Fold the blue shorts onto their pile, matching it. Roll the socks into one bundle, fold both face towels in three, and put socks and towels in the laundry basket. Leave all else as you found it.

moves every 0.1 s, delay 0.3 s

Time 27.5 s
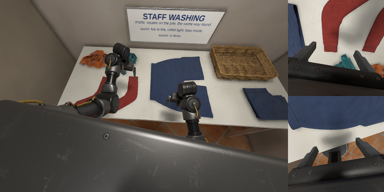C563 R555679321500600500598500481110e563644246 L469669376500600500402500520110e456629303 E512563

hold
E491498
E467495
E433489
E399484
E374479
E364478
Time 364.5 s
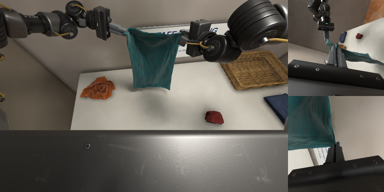C563 R542579365471534589489406532003e622546316 L483579362594515468479597484004e394546322 E500563

hold
hold
hold
hold
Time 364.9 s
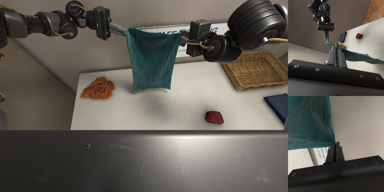C563 R542579365471534589489406532003e622546316 L482579362594515468479596484004e393546322 E500563

hold
hold
hold
hold
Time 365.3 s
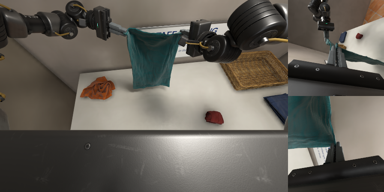C563 R542579365471534589489406532003e622546316 L482579362594515468479596484004e393546322 E500563

hold
hold
hold
hold
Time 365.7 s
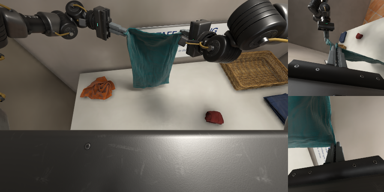C563 R542579365471534589489406532003e622546316 L482579362594515468479596484004e393546322 E500563

hold
hold
hold
hold
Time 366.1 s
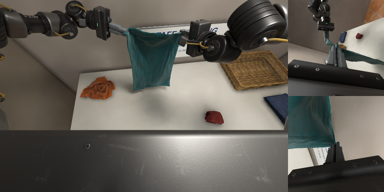C563 R542579365471534589489406532003e622546316 L482579362594515468479596484004e393546322 E500563

hold
hold
hold
hold
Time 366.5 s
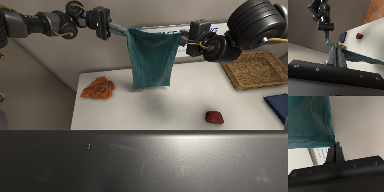C563 R542579365471534589489406532003e622546316 L482579362594515468479596484004e393546322 E500563

hold
hold
hold
hold
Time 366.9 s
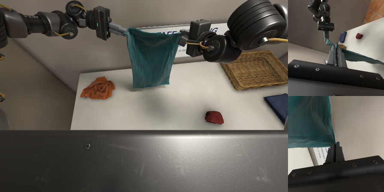C563 R542579365471534589489406532003e622546316 L482579362594515468479596484004e393546322 E500563

hold
hold
hold
hold
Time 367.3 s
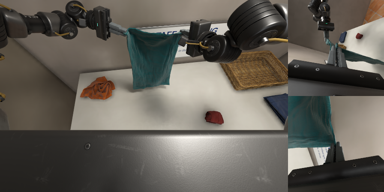C563 R542579365471534589489406532003e622546316 L482579362594515468479596484004e393546322 E500563

hold
hold
hold
hold
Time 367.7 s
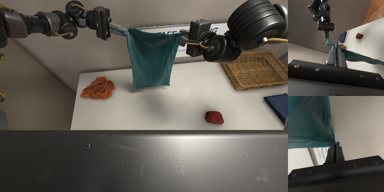C563 R542579365471534589489406532003e622546316 L482579362594515468479596484004e393546322 E500563

hold
hold
hold
hold
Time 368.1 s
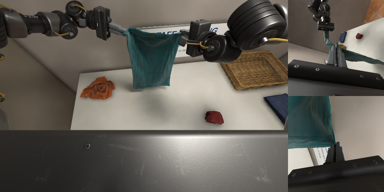C563 R542579365471534589489406532003e622546316 L482579362594515468479596484004e393546322 E500563

hold
hold
hold
hold
